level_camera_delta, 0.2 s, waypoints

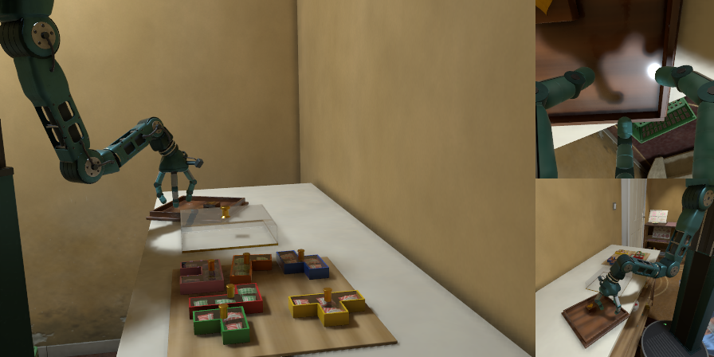R -302 359 1632, 0 100 0, -78 0 -63, 71, tips 0 -44 152, 38 22 153, -38 22 153. Base. Camera 1214, -1 18 98, 100 3 0

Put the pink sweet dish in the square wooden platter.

R500490495500501500493t500505500i496497500m505497500 B500500500
